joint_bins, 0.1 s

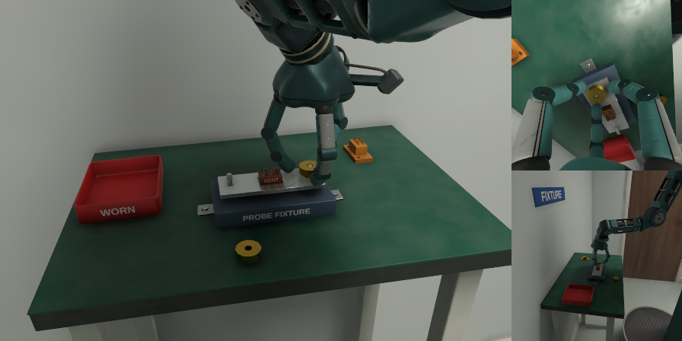R joints -49 14 73 -39 -78 -100, 388 256 56, -1 0 -100, -90 43 1, 39, tips 0 -28 152, 24 14 152, -24 14 152. Torso joints 823. Base. Camera -102 129 326, 81 34 -48, 37 -93 -4

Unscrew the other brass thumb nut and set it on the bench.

129 138 113 132 107 163 66 128 129 128 127 128 128 128 128 128 128 128 128 128
